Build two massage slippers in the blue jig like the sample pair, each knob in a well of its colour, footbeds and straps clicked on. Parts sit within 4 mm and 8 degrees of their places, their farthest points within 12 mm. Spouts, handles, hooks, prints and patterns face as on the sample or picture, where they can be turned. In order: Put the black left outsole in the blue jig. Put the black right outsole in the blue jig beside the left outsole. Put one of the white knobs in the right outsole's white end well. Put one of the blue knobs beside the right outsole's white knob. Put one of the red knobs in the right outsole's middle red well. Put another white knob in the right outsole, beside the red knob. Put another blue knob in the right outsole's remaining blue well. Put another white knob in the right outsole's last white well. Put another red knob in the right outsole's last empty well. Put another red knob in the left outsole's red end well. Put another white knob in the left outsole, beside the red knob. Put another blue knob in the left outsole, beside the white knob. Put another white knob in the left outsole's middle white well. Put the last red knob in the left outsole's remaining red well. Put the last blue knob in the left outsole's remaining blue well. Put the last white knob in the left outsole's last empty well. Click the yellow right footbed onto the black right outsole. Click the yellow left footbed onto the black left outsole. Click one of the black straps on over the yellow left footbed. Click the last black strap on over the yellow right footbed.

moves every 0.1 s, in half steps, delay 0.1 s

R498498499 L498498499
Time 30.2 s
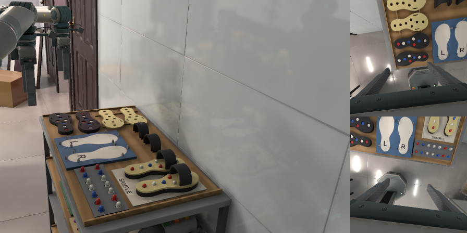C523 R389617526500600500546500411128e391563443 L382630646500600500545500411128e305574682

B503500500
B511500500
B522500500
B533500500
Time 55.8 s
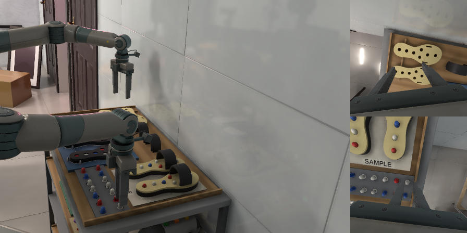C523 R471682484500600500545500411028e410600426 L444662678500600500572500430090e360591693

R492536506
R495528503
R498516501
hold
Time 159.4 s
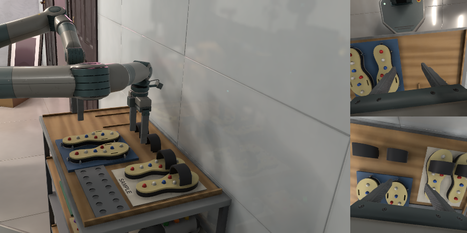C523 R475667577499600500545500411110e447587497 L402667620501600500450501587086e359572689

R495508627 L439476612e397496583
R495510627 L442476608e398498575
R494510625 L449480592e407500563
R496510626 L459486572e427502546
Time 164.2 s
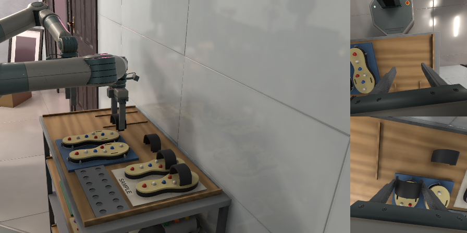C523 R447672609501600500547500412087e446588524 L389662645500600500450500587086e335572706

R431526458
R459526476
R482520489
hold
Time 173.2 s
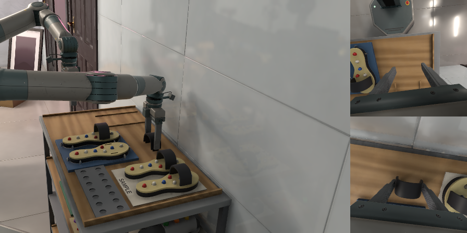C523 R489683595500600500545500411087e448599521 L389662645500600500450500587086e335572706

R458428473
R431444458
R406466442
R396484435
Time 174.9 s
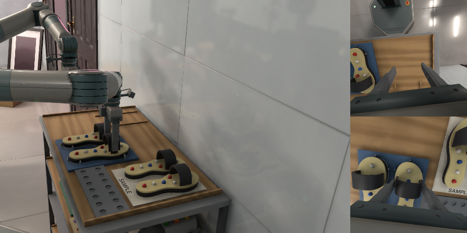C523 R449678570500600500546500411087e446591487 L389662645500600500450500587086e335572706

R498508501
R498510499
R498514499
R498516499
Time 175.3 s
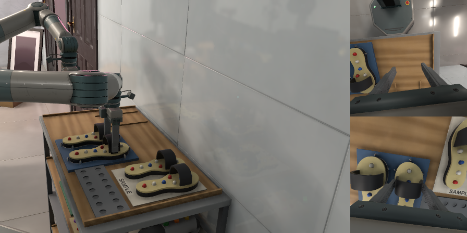C523 R449679571500600500546500411087e446591488 L389662645500600500450500587086e335572706

R498520499
R498524499
R498534499
R499540498
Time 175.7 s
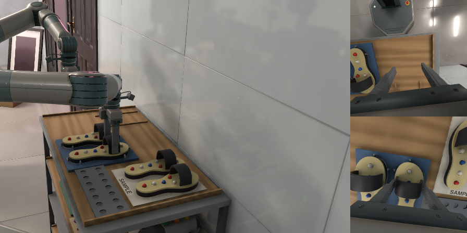C523 R449680571501600500546500411087e446593488 L389662644501600500450500587086e335572706

R499542498
R499540498
R499528498
R499518498
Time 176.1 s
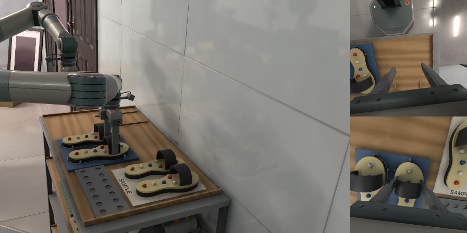C523 R449681571500600500546500411087e446593488 L389662644501600500450500587086e335572706

R499508498
R498502499e500492506
R498500499e501496504
Re501496504
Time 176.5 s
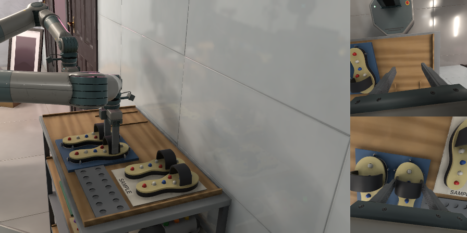C523 R449681571500600500546500411087e446593488 L389662645500600500450500587086e335572706

hold
hold
hold
R498500499500500500523
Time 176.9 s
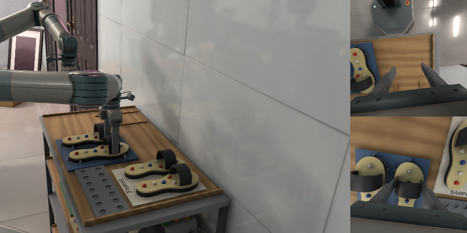C523 R449681571500600500546500411087e446592488 L389662645500600500450500587086e335572706

hold
hold
hold
R498486499
R498468499
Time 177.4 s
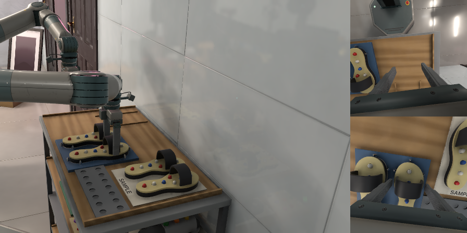C523 R449681571500600500546500411110e446592488 L389662645500600500450500587086e335572706

R497440495
R496418491
R496408472
R493414444
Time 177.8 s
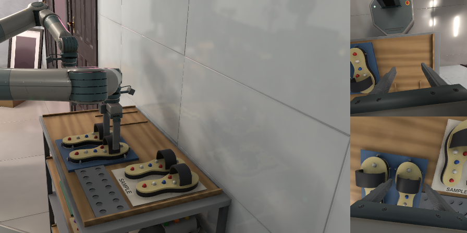C523 R449672570500600500546500411110e445588486 L389662645500600500450500587086e335572706

R490426418
R490438404e466476407
R489448407
R491460423
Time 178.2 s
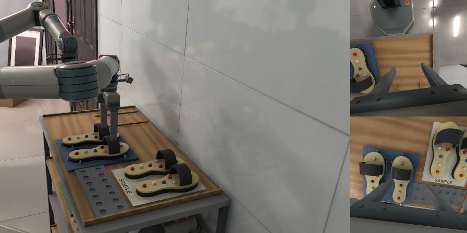C523 R448658556501600501546500411110e439581469 L389662644500600500450500587086e335572706

R492474448
R495486474498500501500
R498494491
hold
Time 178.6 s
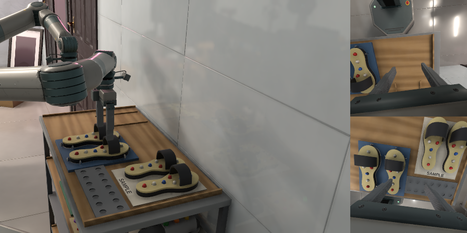C523 R447653547500600500546500411110e436581462 L389662644500600500450500587086e335572706

hold
hold
hold
hold
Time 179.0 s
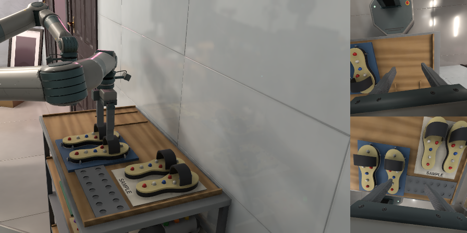C523 R447653547500600500546500411110e436581463 L389662644500600500450500587086e335572706

hold
hold
hold
hold
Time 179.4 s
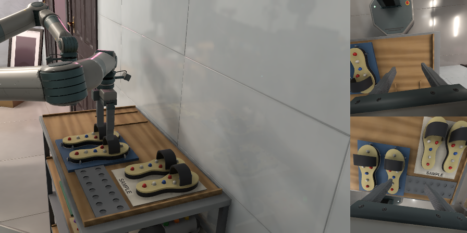C523 R447653547500600500546500411110e436581463 L389662644500600500450500587086e335572706

hold
hold
hold
hold
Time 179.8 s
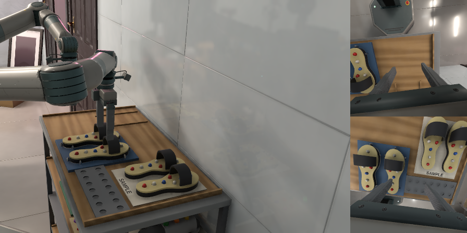C523 R447653547500600500546500411110e436581463 L389662644500600500450500587086e335572706

done
